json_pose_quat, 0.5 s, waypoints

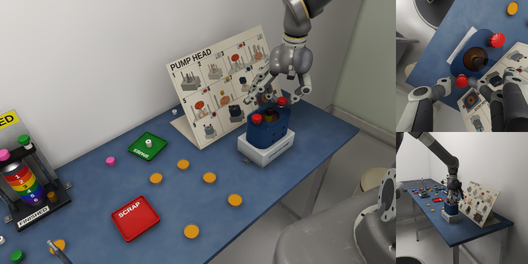R 558 -140 176, 2 3 -100, 61 79 3, 22, tips 0 -24 175, 30 102 174, 0 21 177, -30 95 176. Base. Camera -13 329 703, 70 -23 -68, -37 -92 -7
{"arm": {"position": [0.558, -0.140, 0.176], "rotation": [0.006, 0.324, 0.946, 0.015], "gripper": 0.022, "thumb": [0.000, -0.024, 0.175], "index": [0.030, 0.102, 0.174], "middle": [0.000, 0.021, 0.177], "ring": [-0.030, 0.095, 0.176]}, "base": [0.000, 0.000, 0.000]}

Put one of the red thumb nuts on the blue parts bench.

{"arm": {"position": [0.554, -0.156, 0.193], "rotation": [0.006, 0.342, 0.940, 0.015], "gripper": 0.007, "thumb": [0.000, -0.014, 0.172], "index": [0.030, 0.108, 0.169], "middle": [0.000, 0.005, 0.172]}}
